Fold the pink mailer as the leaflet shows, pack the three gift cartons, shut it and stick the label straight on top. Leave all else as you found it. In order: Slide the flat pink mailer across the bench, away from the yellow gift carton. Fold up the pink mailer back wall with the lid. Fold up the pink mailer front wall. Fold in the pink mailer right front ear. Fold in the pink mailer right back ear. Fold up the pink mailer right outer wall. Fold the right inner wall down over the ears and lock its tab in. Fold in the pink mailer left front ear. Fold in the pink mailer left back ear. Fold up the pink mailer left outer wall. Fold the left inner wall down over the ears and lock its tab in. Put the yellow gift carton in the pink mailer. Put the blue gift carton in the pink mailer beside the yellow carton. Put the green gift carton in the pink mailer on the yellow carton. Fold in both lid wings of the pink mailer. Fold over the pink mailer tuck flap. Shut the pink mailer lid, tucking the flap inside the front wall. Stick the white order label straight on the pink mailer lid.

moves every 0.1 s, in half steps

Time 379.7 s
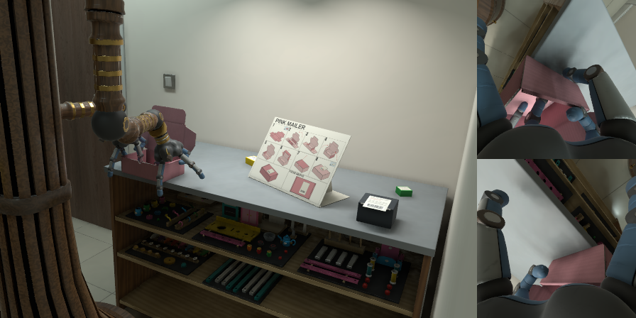C517 R445653678537591519419521555196t500383675i640500660m498647655r466500624e406571563 L386651717519596521419502559034t500532681i641500660m501477679r466504619e304571626

Lm500495500
Lm500495500
Lm500495500
L496536493488500511500m500495500
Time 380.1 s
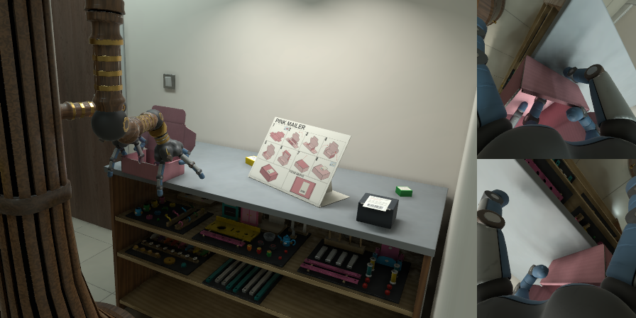C517 R445653678537591519419521555196t500383675i640500660m498647655r466500624e406571563 L386651717518596521419502559041t500532681i641500660m501472679r466504619e304571626

L496536493491500517500m500495499
L498536492496502521500
L498536492498502524500
L498536492499500526500
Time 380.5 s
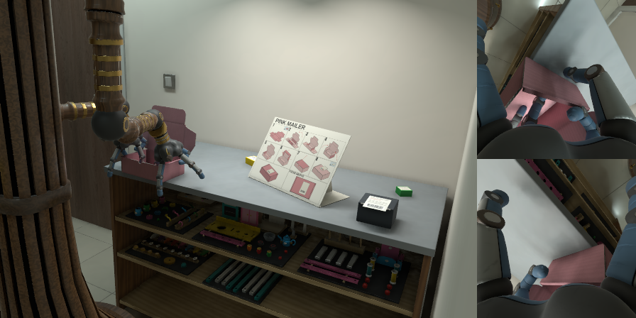C517 R445653678537591519419521555196t500383675i640500660m498647656r466500624e406571563 L386651717511596527419493558045t500532681i641500660m501467678r466506618e305571626

L498534492499500526500
L500534491497502527500
L500534491497502527500
L496532493498502524500
